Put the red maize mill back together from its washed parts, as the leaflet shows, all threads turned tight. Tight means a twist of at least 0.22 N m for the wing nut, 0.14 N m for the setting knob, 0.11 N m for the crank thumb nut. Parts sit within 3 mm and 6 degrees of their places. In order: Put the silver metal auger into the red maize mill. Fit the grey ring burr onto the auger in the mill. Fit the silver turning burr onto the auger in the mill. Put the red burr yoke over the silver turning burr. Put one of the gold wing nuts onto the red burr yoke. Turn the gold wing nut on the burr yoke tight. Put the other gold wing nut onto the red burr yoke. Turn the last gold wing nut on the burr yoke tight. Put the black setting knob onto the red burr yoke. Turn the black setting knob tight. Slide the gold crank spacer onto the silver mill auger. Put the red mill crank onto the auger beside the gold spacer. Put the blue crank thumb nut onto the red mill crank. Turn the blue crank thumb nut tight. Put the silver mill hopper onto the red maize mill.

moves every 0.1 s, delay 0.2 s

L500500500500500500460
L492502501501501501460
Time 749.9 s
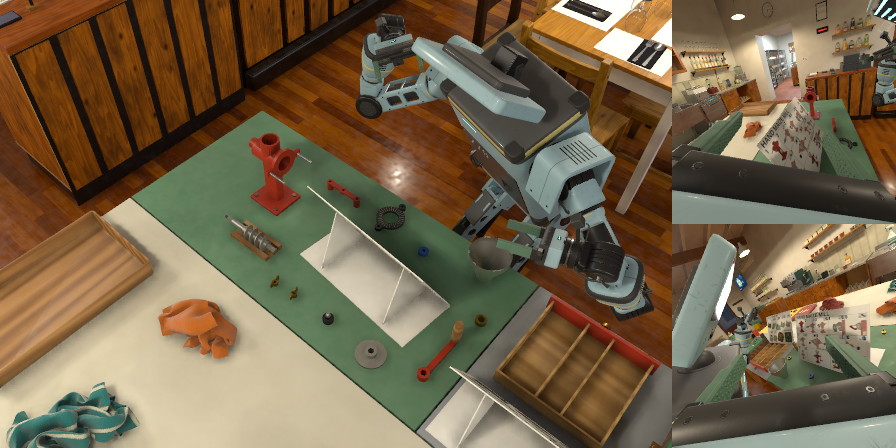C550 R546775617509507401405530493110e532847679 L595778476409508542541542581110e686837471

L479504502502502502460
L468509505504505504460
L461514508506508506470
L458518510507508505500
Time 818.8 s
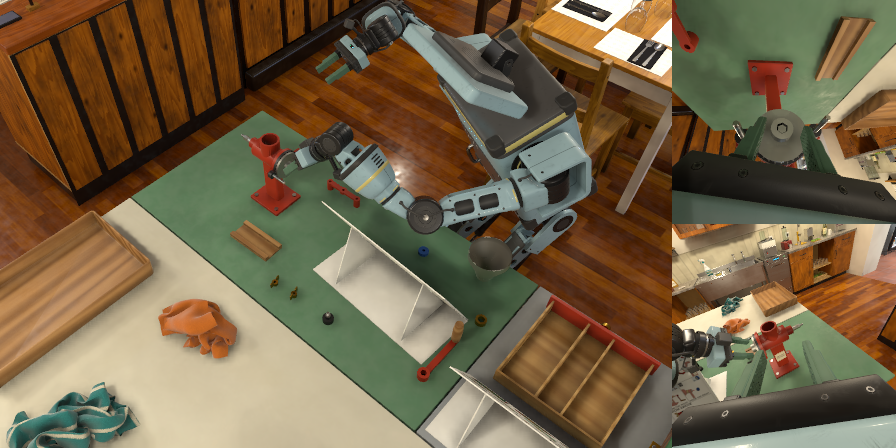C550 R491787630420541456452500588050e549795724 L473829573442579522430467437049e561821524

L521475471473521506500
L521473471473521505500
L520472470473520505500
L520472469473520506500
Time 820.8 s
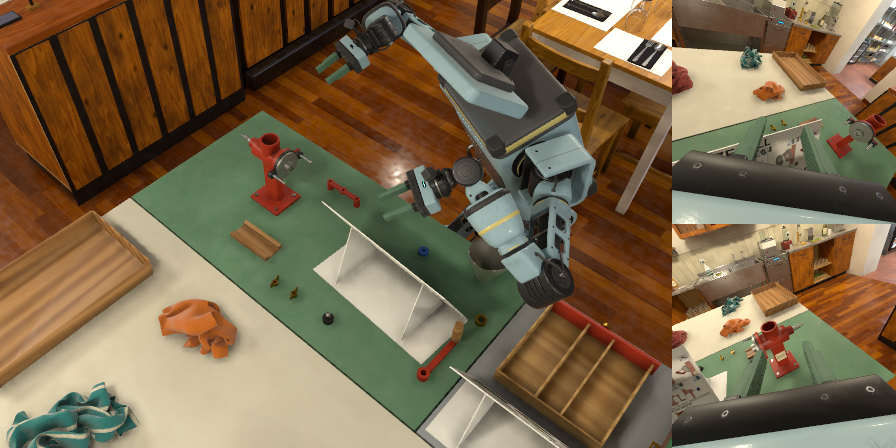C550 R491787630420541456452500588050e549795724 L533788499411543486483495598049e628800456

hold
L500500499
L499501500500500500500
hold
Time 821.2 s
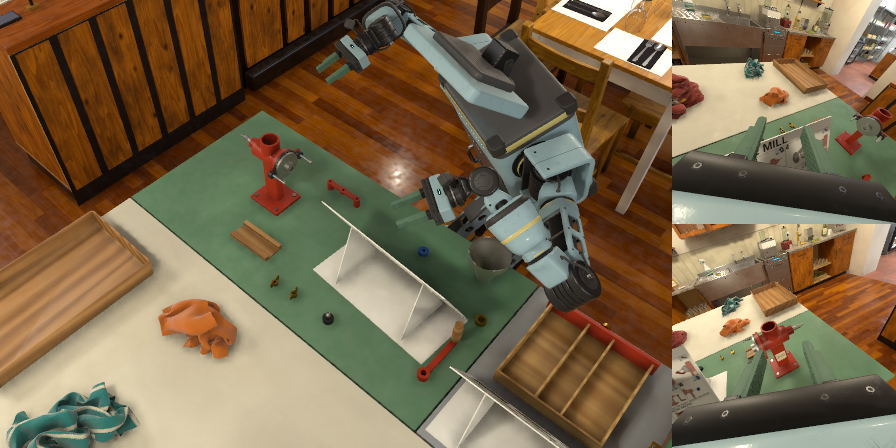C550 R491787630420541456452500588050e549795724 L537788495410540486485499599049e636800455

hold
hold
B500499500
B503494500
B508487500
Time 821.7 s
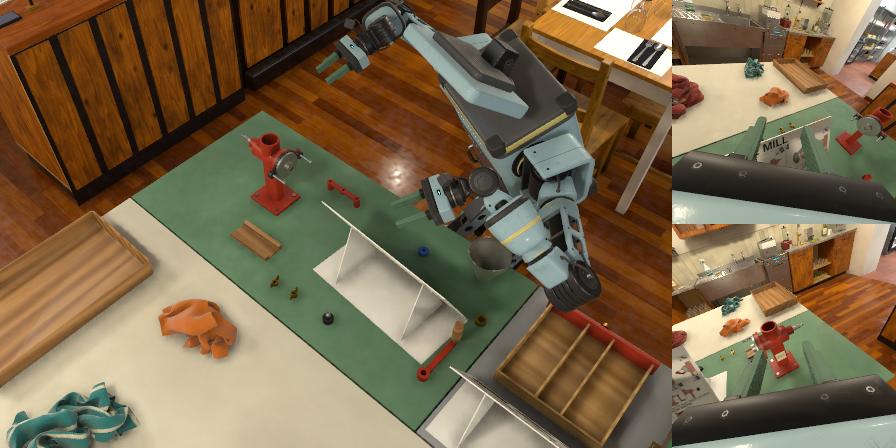C550 R491787630420541456452500588050e549795724 L537788495410540486485500599049e636800455

B512479500
L497500502 B514473500
B515472500
B513475500
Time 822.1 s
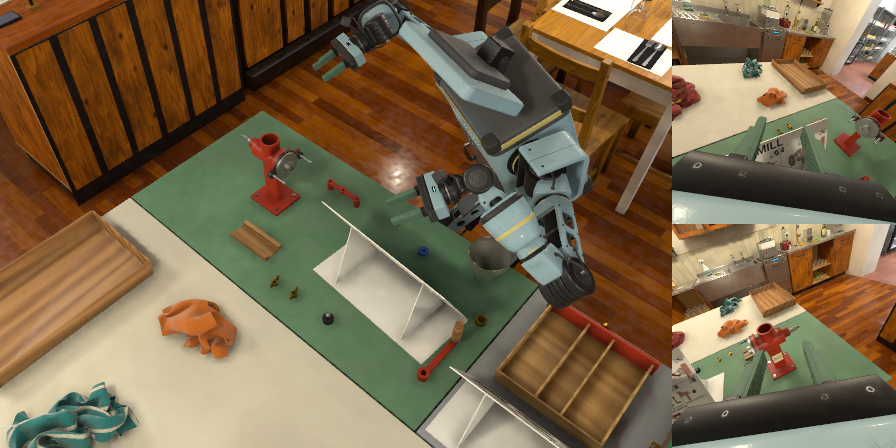C550 R485787635420541456452500588050e542795730 L531788500409540486485499599049e629800462

B510481500
B505490500
hold
hold
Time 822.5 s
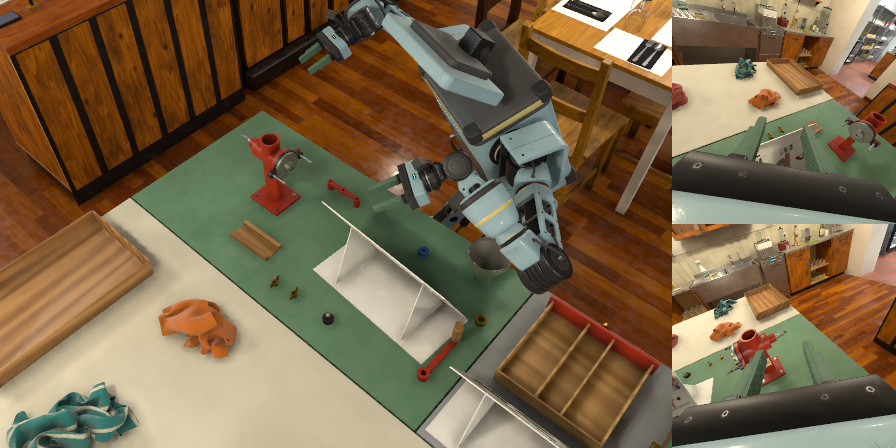C550 R476787644420541456452500588050e535795737 L523788509410540486485500599049e622800468

R509506485509492497495 B500500500
R513515474518483495500
R514522469521477494500
R517526468522474493500
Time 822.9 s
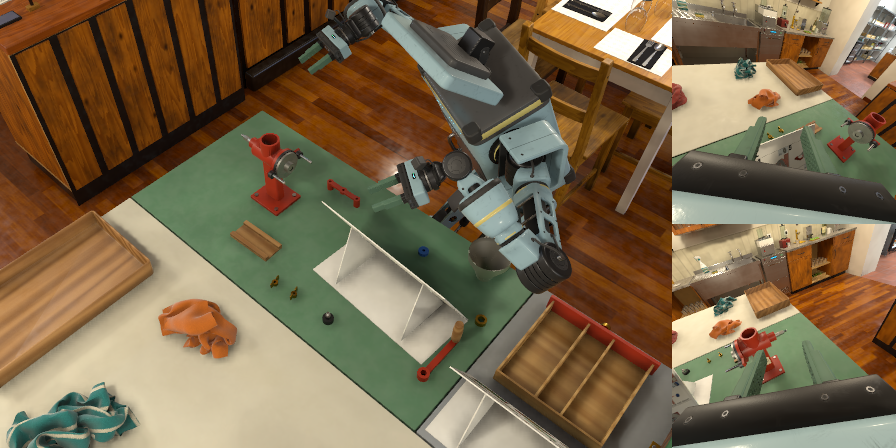C550 R479789639425547453444494583045e531794733 L523787508409540486484499599049e622800468

R519531470521472494500
R517536474520470494500
R515539478518468494500e485504482
R515539480516466494500
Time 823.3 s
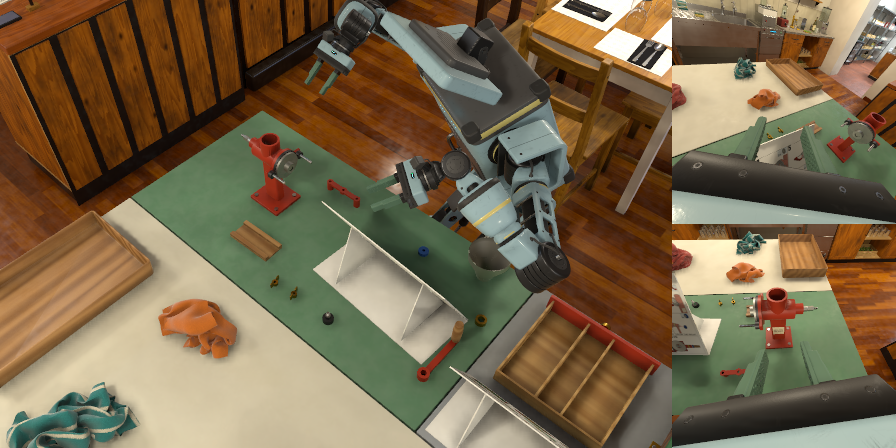C550 R486801626451569447416478549045e522795724 L523788508410540486484499599049e622800468

R515540481514465494500
R514541481512465494500
R514541482509465494500
R515541481506465493500
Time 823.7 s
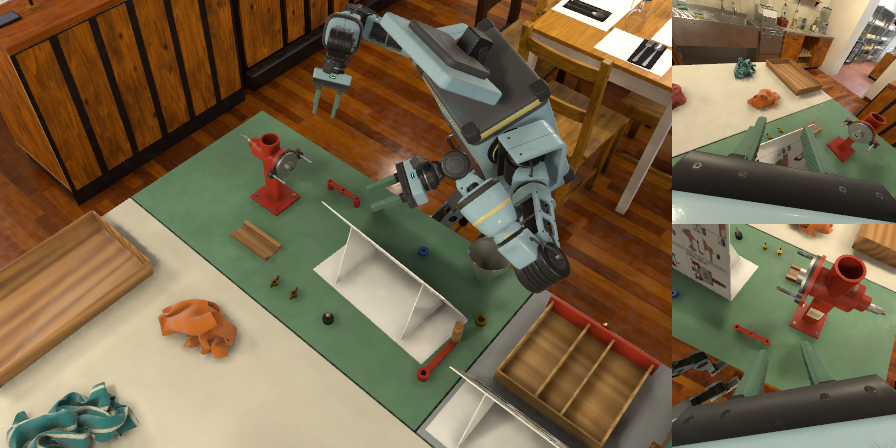C550 R493819617486585449402481495045e515799715 L523788508410540486484500599049e622800468

R516542479504466493500
R517542476502466493500e486519464
R518539472500468492500
R519538469499470492500
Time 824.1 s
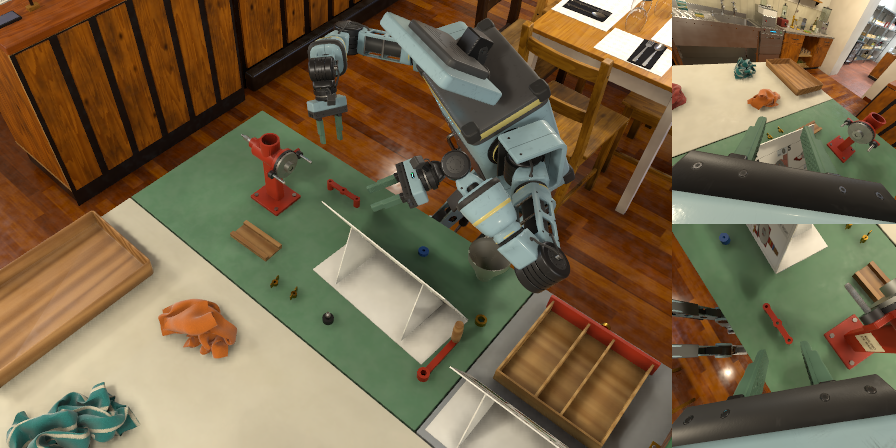C550 R500838608521588458417494445045e508808701 L523788508410540486484500599049e622800468

R518539470498474493500
R514538474497479494500
R508536485498488496500
R503530495
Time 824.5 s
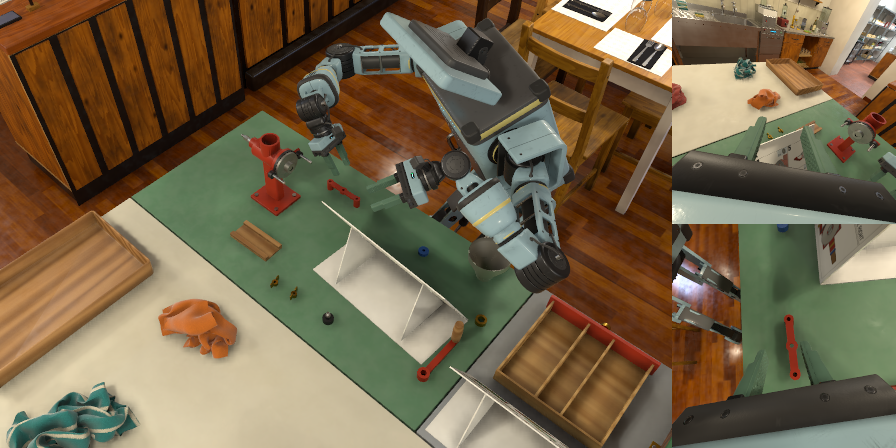C550 R508855595547583471447500415045e505818682 L523788508410540486484499599049e622800468

R500517500
hold
hold
hold
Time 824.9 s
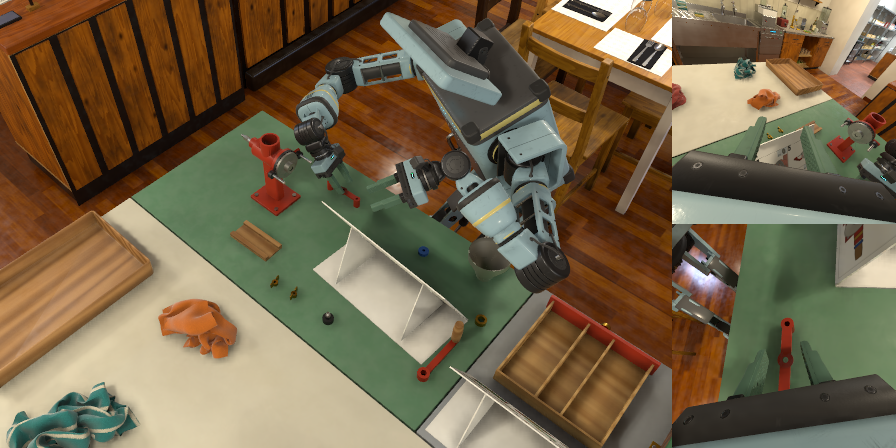C550 R510865593551582473453500412045e506823680 L523788509410540486485500599049e622800468

hold
R499505502
R499510503
R499515502499499500500
R499515501
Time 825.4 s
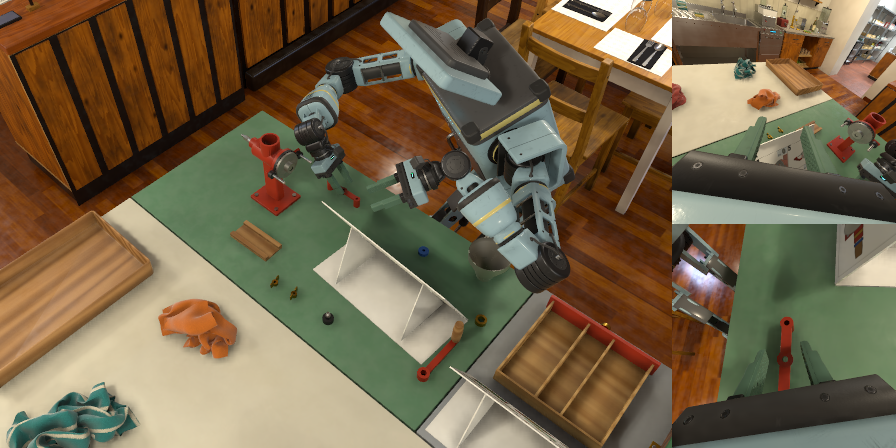C550 R509867593551582473453500412045e506824681 L523788508410540486485499599049e622800468

R500510500500500500500
R500503500
hold
R500500500500500500460
